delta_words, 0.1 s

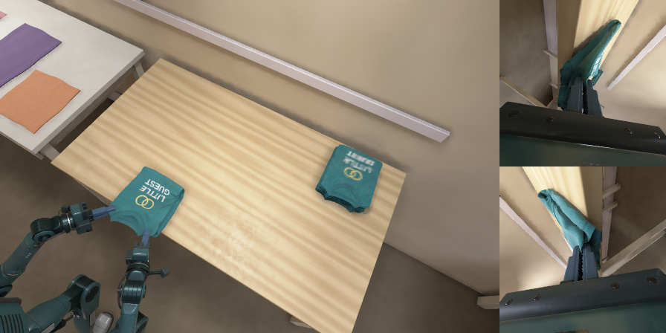R -333 1009 250, -7 39 92, -20 90 -39, 3. L -475 1003 336, 81 36 46, 19 -91 38, 4. Base. Camera 1844, 3 89 46, 100 -3 0

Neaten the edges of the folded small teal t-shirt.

R right 0 open 11 L right 0 close 2
